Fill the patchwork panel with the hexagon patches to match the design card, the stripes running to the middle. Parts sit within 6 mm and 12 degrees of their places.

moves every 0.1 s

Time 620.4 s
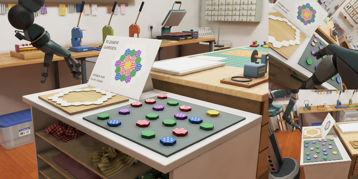C514 R432554506500600500583500555096t515488623i521606624m504606625e446424511

hold
Rm500498500
Ri498500500m500481499
Ri496500500m500456485
Ri495500500m501445462
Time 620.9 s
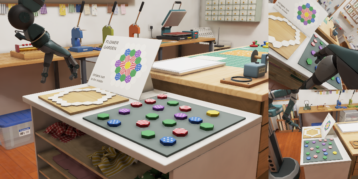C514 R432554506500600500583500555091t515488623i519605624m504583622e446424511

Rm502460457
Ri498500500m502483470
Rm501496488
Rm500499494
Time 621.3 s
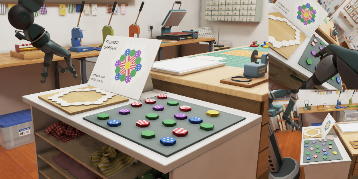C514 R432554506500600500583500555071t515488623i516605624m506543579e446424511

Rt500501500i500499500m500500495
R503499501t500512501i500489501
R507497503t500513501i500487501
R516494508500501500500t500514501i500485501
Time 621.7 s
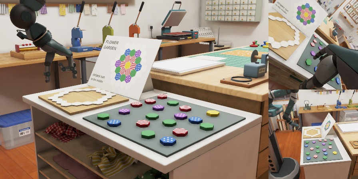C514 R434553507500600500584500555054t515499624i516593625m506543574e446422510

R525490512t500506500i500498500
R535486516500502500500t500510501i500490501m500500499
R544483518500502500500t500506500i500495500m500501500
R549481519500503500500t500510500i500490500m500500499
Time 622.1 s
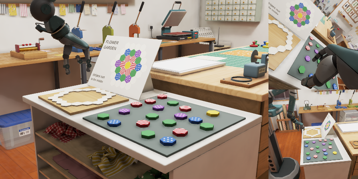C514 R450547515500600500585500553039t515509625i516584626m506544574e443410506

R551480519500503500500t501520498i501481498m500500497
R551481517500503500500t500504500i500496500m500499500
R552481516500503500500t499493500i499508500m500500501
R553481515500503500500t499488500m500500502
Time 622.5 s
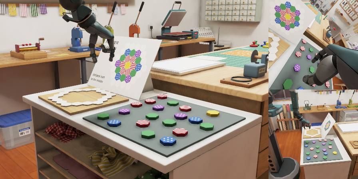C514 R471539522499600500587500549033t515514625i515581626m506543574e439400501

R553481513500503500500
R553480512500503499500
R553481510500503499500
R553481509500503499500
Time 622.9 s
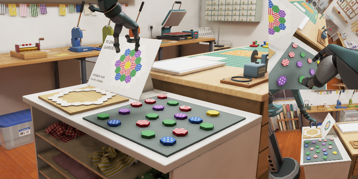C514 R494531528500600500589500545040t515509624i515584625m506543574e439397497

R553481508500503500500
R550483506500503500500
R543486504500502499500
R532489503500501499500
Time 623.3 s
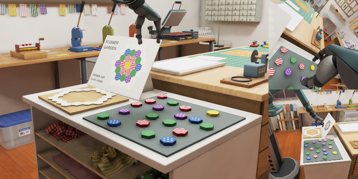C514 R513525531500600500591500542040t515509624i515584625m506543574e442399495

R521492501500501499500
R511496500
hold
hold
R500500500
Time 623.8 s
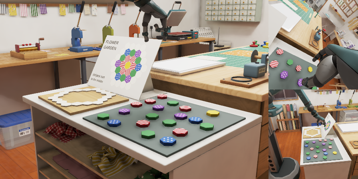C514 R517523531500600500591500541040t515509624i515584625m506543574e443401494

B502500494
B507500479
R501500499 B513500461
B518499448
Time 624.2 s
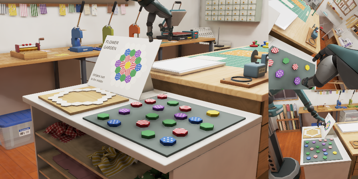C514 R521523527501600500593500537040t515509624i515584625m506543574e448401491

R502501499 B519499443
B517499449
B512500463
B506500482
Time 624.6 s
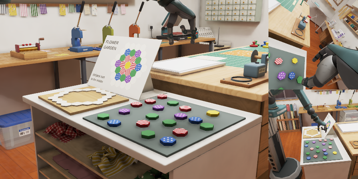C514 R538523504500600500598500522040t515509624i515584625m506543574e458401482

R499499501
R499499502
hold
hold
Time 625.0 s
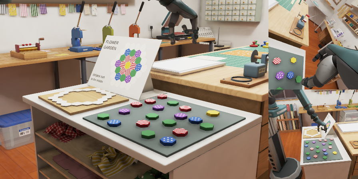C514 R538523503500600500598500521040t515509624i515584625m506543574e458401482

hold
hold
hold
R500503500
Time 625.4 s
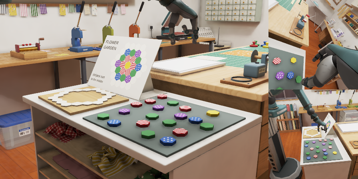C514 R539523503500600500598500521040t515509624i515584625m506543574e458401482

R500508500e500508500
R500515500e499515500
R500520500e499521500
R500525500e501524500
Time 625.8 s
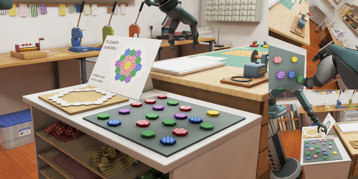C514 R539528503500600500598500521040t515509624i515584625m506543574e458407482

R500526500e502525500
R500525500e502524500
R500521500e500521500
R500520500e500521500
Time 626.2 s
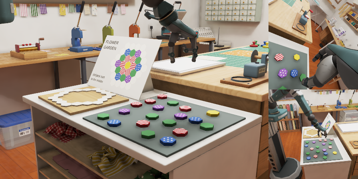C514 R539539503500600500598500521040t515509624i515584625m506543574e459417482

R500521500e500521500
R500521500e500521500
R500521500e500521500
R500520500e500521500
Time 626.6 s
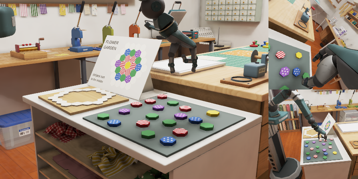C514 R539548503500600500598500521040t515509624i515584625m506543574e459426482

R500521500e500521500
R500521500e500521500
R500521500e500521500
R500520500e500520500
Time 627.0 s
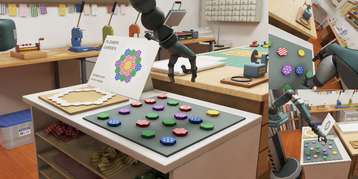C514 R539557503500600500598500521040t515509624i515584625m506543574e459435482

R500517500e499518500
R500513500e497515499
hold
hold
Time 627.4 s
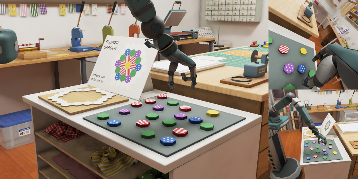C514 R539563503500600500598500521040t515509624i515584625m506543574e458441482

hold
hold
R500501500
hold
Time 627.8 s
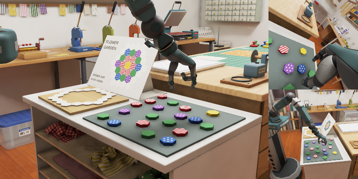C514 R539563503500600500598500521040t515509624i515584625m506543574e458440482

R504502499
R510504499500500499500
R519507499500500498500
R526511499500500498500
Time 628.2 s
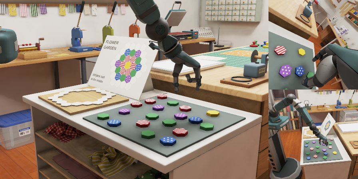C514 R544565503502600500598498521040t515509624i515584625m506543574e460444482

R525516499500500498500
R518520499
R510522499
R504524499500500499500
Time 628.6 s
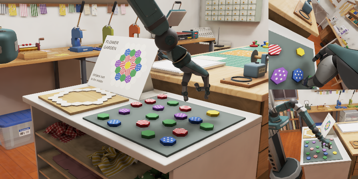C514 R551573503503600499598497521040t515509624i515584625m506543574e465454482

R501526500
R500527500
R500526500
R499525500
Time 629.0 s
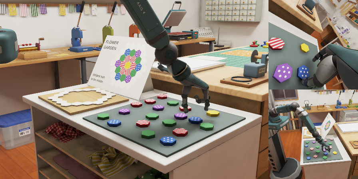C514 R551584503503600499598497521040t515509624i515584625m506543574e468463483

R499522500
R500518500
R500514500
R500511499
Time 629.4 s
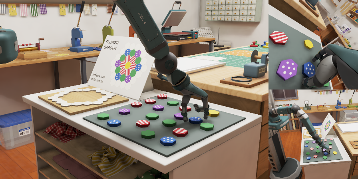C514 R551591503503600499598497521040t515509624i515584625m506543574e470469483

R500507500
hold
hold
hold
R500502499t501506501i500495500
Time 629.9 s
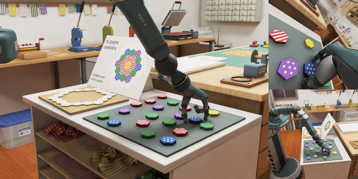C514 R551592503503600499598497521040t514509624i515584625m506543574e470470483

R500500498t501506500
Ri500495500
Rt500504500i500495500
Rt500503500i500495500
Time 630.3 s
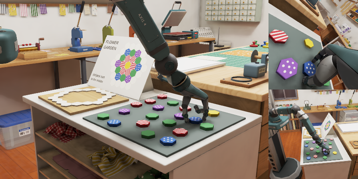C514 R551592503503600499598497521033t515513624i515578626m506543574e470470483

Rt500504500i500495500
Rt500504500i500494500
R500501500t500505500i500494500
Rt500505500i500494500
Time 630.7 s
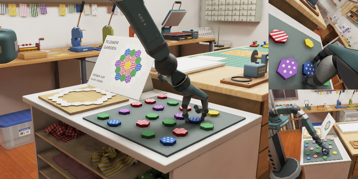C514 R551592503503600499598497521028t515515624i515572626m506543574e470470483

Ri500494500
Rt500504500i500496499
Rt500508499i501493498m500500497
Ri501494498
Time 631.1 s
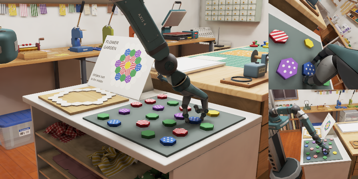C514 R551592503503600499598497521026t515515625i515569625m506544572e470470483

R500500500t501509499i501494499m500500497
R500497500m500500497
R500491500m500500497
R498483501500499499500t500508499i500493498m500500497
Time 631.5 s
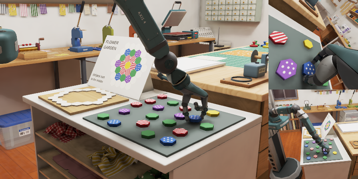C514 R551590503504600499598497521025t515516624i515570626m506544569e470469483

R496479504
R489482512500497500500m500500497
R481488520500496500500
R471494529500494500500
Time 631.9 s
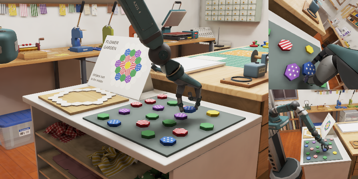C514 R545583508505600499597496526025t515516624i514570625m506544566e467460485

R463498535500492500500m500501499
R459500539500491500500
R458500540500491500500
R457500540500490500500
